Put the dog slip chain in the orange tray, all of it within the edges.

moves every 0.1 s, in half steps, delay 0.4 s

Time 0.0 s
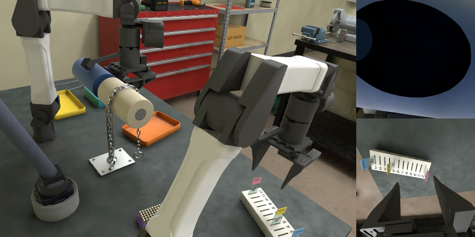C530 R559606368498600499437500578075 L460592426501600499437502578075

hold
L506496503497500497500
L516488504495498493500
L530474506492496485500
L546460507488494475500
L554448503484494467500
L554438498486496462500
L549428488488500459500
L542420478495504458494
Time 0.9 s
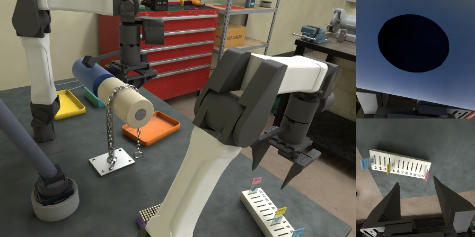C530 R559606368498600499437500578075 L462589427506600496437506577075

L533420467505508459500
L522426455513512463494
L512434449520514467500
L506442449524514471494
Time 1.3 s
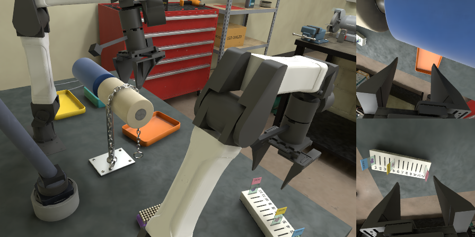C530 R559606368498600499437500578075 L472579426527596488438527574075

L501450449527516473500
L498454446527516473495
L495456446529516475500
L495456446529516475494
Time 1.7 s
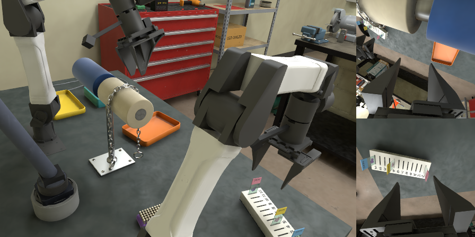C530 R559606368498600499437500578075 L477567418547588492451534580063

L492460447529516475500
L492470447529516478494
L492478449528514482500
L494480454523512483500
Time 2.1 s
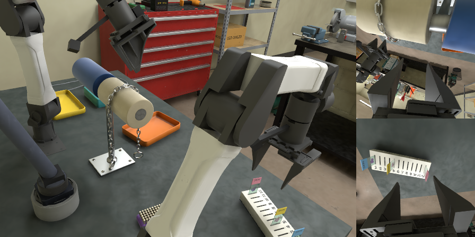C530 R559606368498600499437500578075 L476560408560580502466523591052

L494486462518510486500
L496490475514506491500
L499492486508504494500
L503496494
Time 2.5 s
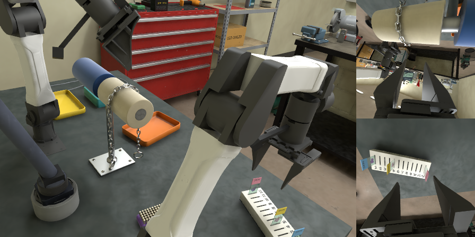C530 R559606368498600499437500578075 L475553398571569509479509597040

L503498497
hold
L503498497501500499492
L504506496
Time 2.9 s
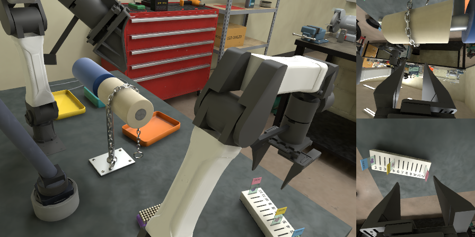C530 R559606368498600499437500578075 L473551393576564512484501599040

L507516493501498499500
L507532490
L505544488
L502544491499498499500
L501536496
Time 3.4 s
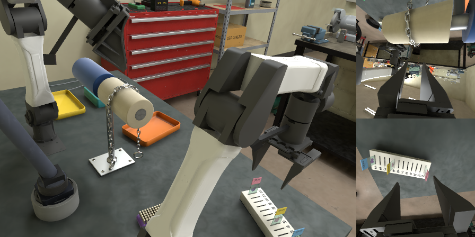C530 R559606368498600499437500578075 L473552392577563512484500599032

L500524500
L499520501
hold
L499520501
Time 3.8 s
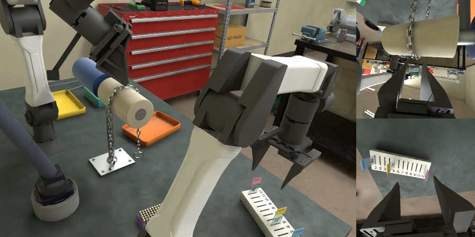C530 R559606368498600499437500578075 L475560390576564513484499599032

L499520501506498505468
hold
hold
L499520504506500505500
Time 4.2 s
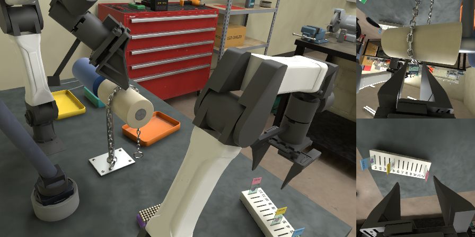C530 R559606368498600499437500578075 L475561390578562511483503599032

hold
L497514503
L497502503
L500480500507502504500
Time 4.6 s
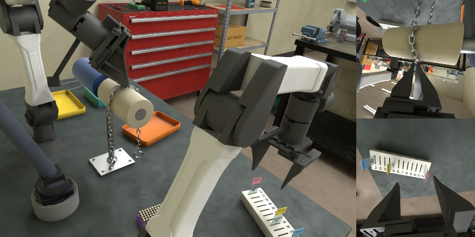C530 R559606368498600499437500578075 L475561390578561512483504598006

L505454494507506498500
L509444490504506493500
L511450488501506490500
L508468491
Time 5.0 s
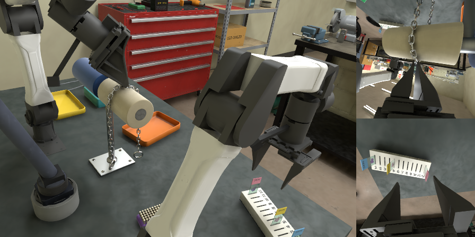C530 R559606368498600499437500578075 L475561390578562512483503598006

L506482497
hold
hold
hold
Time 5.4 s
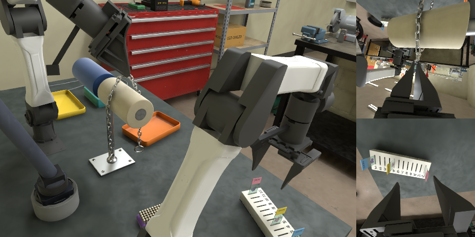C530 R559606368498600499437500578075 L476553388579560510487501599006

hold
hold
hold
hold
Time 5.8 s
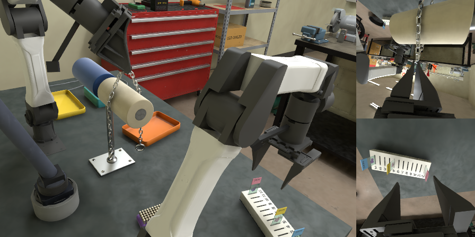C530 R559606368498600499437500578075 L476552388580560510487501599006

hold
L505492494500500497500
L508492488498502496500
L513490480498504493500
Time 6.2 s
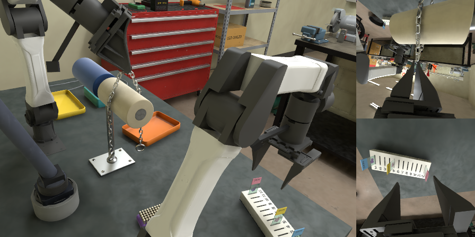C530 R559606368498600499437500578075 L476552388580560510487501599006

L521488471495506490500
L532486459493508490500
L543482450491508489500
L554480444491508489500
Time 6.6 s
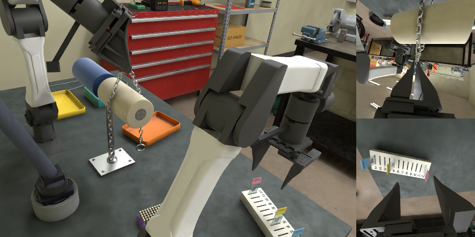C530 R559606368498600499437500578075 L477552387580559510488501599006

L561478445491508489500
L570476453491508492500
L579476470493504493500
L580480492494502495500
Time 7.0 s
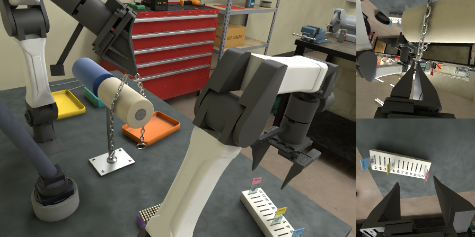C530 R559606368498600499437500578075 L482550381583556505492504600006

L574488514
L564492537497502500500
L553494554496502502500
L537498572499500504500
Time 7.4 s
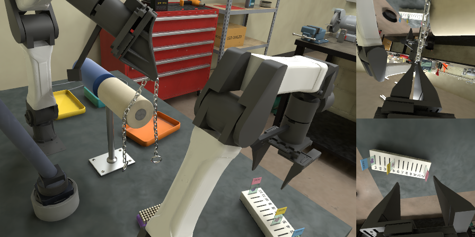C530 R559606368498600499437500578075 L494548373585553499497508600006

L523502584500500506500
L504504593499500507500
L489504601499500507500
L479496600500500506500
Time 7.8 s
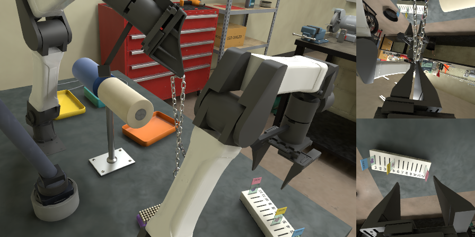C530 R559606368498600499437500578075 L506547379584555497498509600006

L473492597502500504500
L469496596500500506500
L465504601502498507500
L463508605502498507500
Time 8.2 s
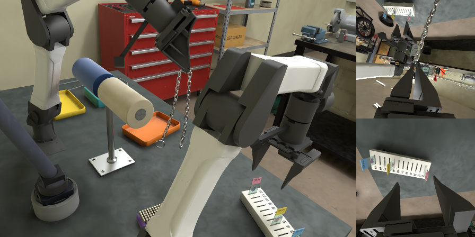C530 R559606368498600499437500578075 L508551397579562498496507600006

L463510605503498508500
L463508605503500508500
L465506603503500506500
L466506599502500504500
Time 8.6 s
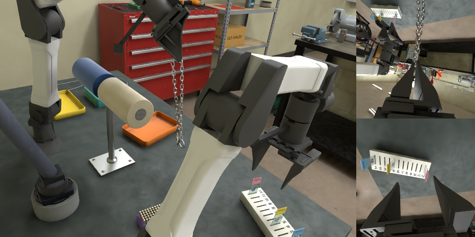C530 R559606368498600499437500578075 L503553416575566500495506600006

L468504588502498504500
L473502573503498506500
L479502562
L485500549503500503500
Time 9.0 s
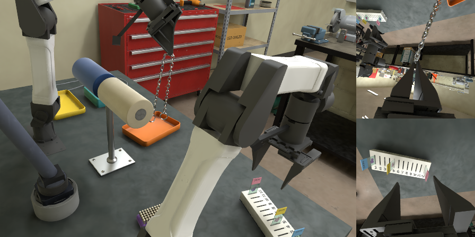C530 R559606368498600499437500578075 L497556437571571502494503600006

L490500537
L495500523501500501500
L499500513
hold
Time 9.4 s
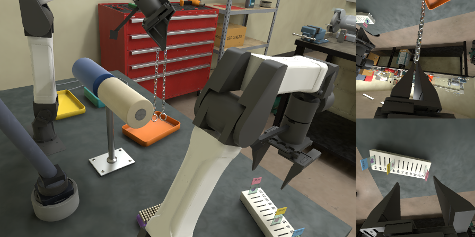C530 R559606368498600499437500578075 L492558452567574504492501600006

hold
L503498503
hold
hold
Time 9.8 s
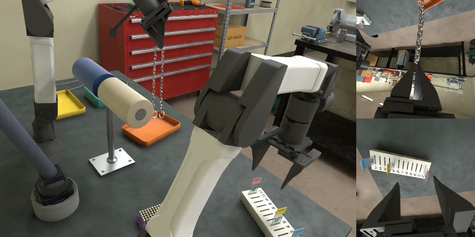C530 R559606368498600499437500578075 L490558457566575506492500600006

hold
hold
hold
hold
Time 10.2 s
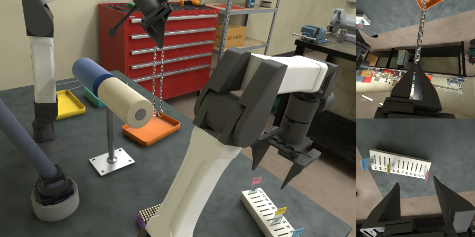C530 R559606368498600499437500578075 L490558457566575506492500600006

hold
hold
hold
hold
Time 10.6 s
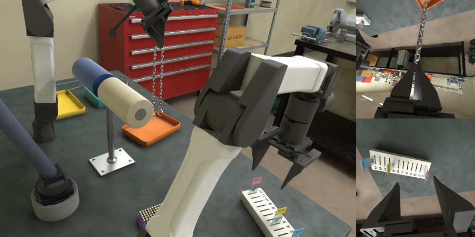C530 R559606368498600499437500578075 L490558457566575506492500600006

hold
L504508501499504501500
L503520500497506503500
L503544497497510506500
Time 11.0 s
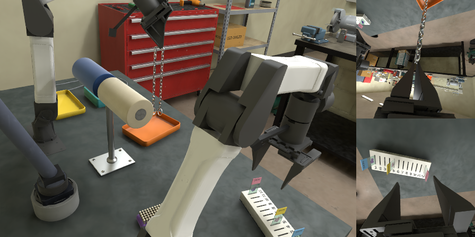C530 R559606368498600499437500578075 L490558457566575506492500600006

L503564494498514509500
L498572490496518507500
L494568489495518506500
L492568488496518504500
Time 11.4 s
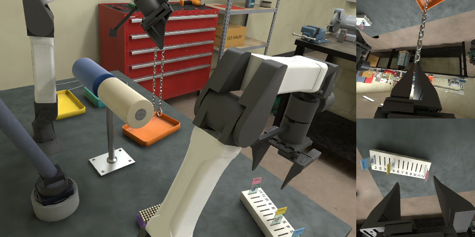C530 R559606368498600499437500578075 L490560457565576504493500600006

L491570489499516504500
L488574489499512504500
L488576489497506506500
L490578488500500506500
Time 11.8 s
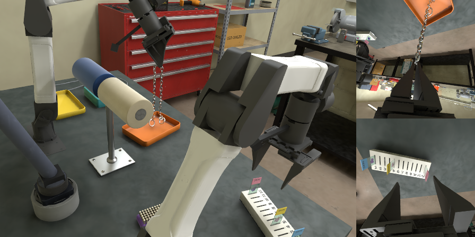C530 R559606368498600499437500578075 L490575455558581495504504600006

L491580489502496504500
L491578486503494506500
L491576486503490506500
L491576486504488504500
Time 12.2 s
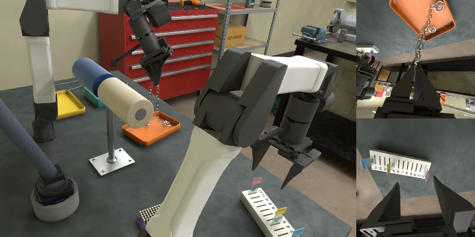C530 R559606368498600499437500578075 L488591453553584489511506599006

L491578489504486504500
L491572489504486504500
L493562490504488504500
L494556492504490504500
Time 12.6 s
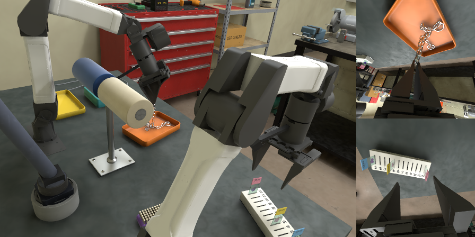C530 R559606368498600499437500578075 L486608451548587492506505600006

L494550495503492506500
L494538495502494504500
L496526496
hold
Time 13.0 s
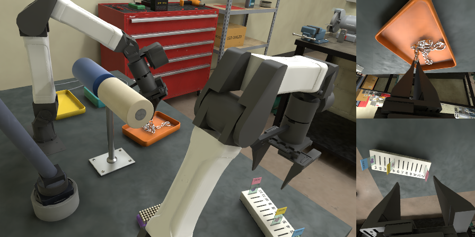C530 R559606368498600499437500578075 L484621449547588499497503600006

hold
hold
L499508499500498503529
hold
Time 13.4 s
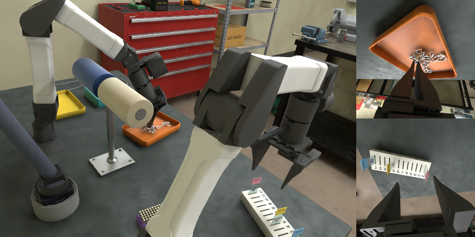C530 R559606368498600499437500578075 L484627448546589502493501600006

hold
hold
L500500500
L503490500
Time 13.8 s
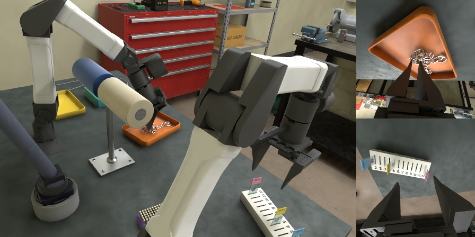C530 R559606368498600499437500578075 L484628448545589502493501600027

L509468505
L518442513
L525420517
L525410520
L521420519
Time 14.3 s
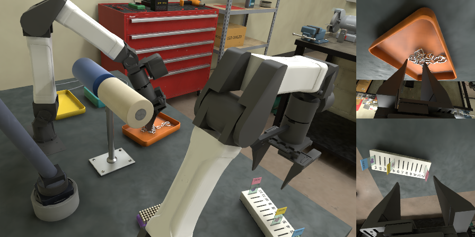C530 R559606368498600499437500578075 L483627448545589502493501600035

L515444514
L507472507
L503490503
hold
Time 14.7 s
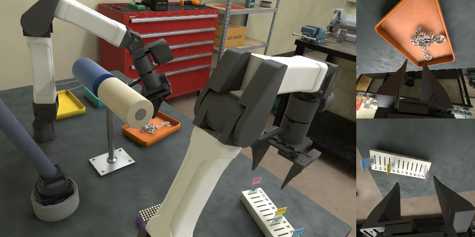C530 R559606368498600499437500578075 L487614451545589503493501600035

hold
L503498503
hold
hold
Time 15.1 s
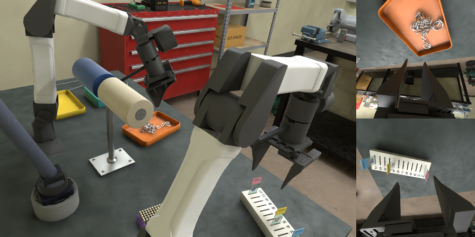C530 R559606368498600499437500578075 L489606453545589503492501600035

hold
hold
hold
hold
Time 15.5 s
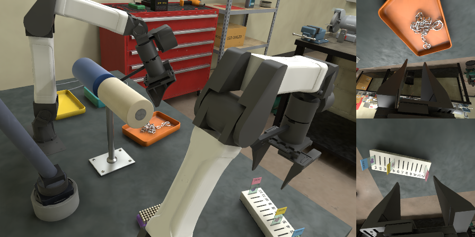C530 R559606368498600499437500578075 L489606453545589503492501600035

hold
hold
hold
hold
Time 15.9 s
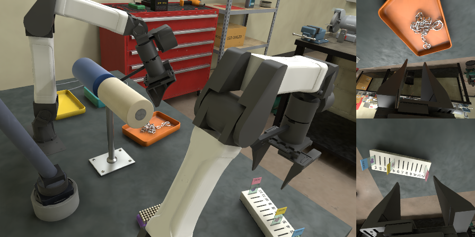C530 R559606368498600499437500578075 L489606453545589503492501600035

done
